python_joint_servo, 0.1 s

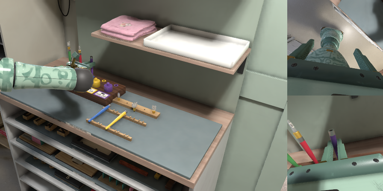R joints 70 56 -89 96 2 -80 -48, 646 -405 987, 90 -42 -9, -42 -91 0, 12. L joints 132 13 -87 100 164 -116 128, 349 -1 1213, 0 0 -100, 0 -100 0, 110. Torso joints 326. Base. Camera -634 -789 1609, 85 7 -52, 11 -99 5
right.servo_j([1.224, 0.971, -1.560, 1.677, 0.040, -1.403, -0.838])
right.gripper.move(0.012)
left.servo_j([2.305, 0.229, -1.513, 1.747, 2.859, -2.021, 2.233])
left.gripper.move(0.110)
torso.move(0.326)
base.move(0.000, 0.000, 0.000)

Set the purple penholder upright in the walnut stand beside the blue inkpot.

right.servo_j([1.224, 0.969, -1.560, 1.673, 0.039, -1.400, -0.838])
right.gripper.move(0.030)
